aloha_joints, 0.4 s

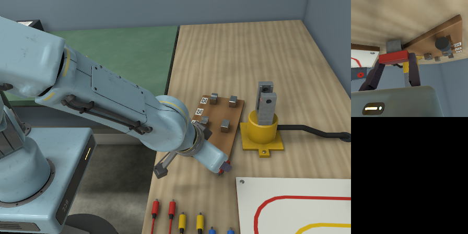R joints 46 38 50 122 -14 11 -45, 554 18 869, 40 40 -83, -70 71 0, 53. Torso joints 437. Base. Camera 561 -437 1365, -12 76 -64, 99 9 -9
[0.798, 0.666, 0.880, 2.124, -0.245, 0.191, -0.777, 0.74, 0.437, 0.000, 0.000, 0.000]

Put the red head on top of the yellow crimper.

[0.872, 0.516, 0.979, 2.069, -0.167, 0.358, -0.719, 0.61, 0.437, 0.000, 0.000, 0.000]
